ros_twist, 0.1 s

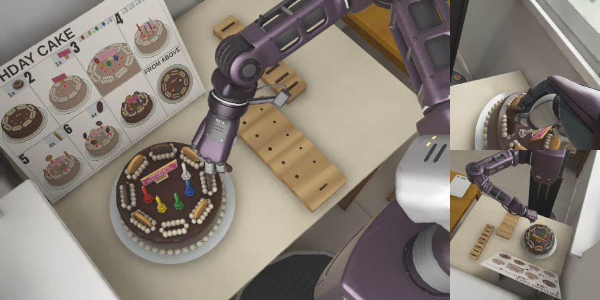R 371 -7 199, 0 1 -100, -34 94 1, 3, tips 12 32 105, 19 47 106, 5 47 106, -8 35 48, -18 34 44. Base. Camera 140 213 991, 28 -28 -92, -72 -70 -1

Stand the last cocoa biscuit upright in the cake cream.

twist: {linear: {x: -0.014, y: 0.184, z: 0.014}, angular: {x: 0.03, y: 0.05, z: 0.98}}
gripper: {position: 0.000}
thumb: {thumb_x: 0.000, thumb_y: 0.000, thumb_z: 0.000}
index: {index_x: 0.000, index_y: 0.000, index_z: 0.000}
middle: {middle_x: 0.000, middle_y: 0.000, middle_z: 0.000}
ring: {ring_x: 0.000, ring_y: 0.000, ring_z: 0.000}
little: {little_x: 0.000, little_y: 0.000, little_z: 0.000}
cmd_vel: {linear: {x: 0.000, y: 0.000}, angular: {z: 0.00}}
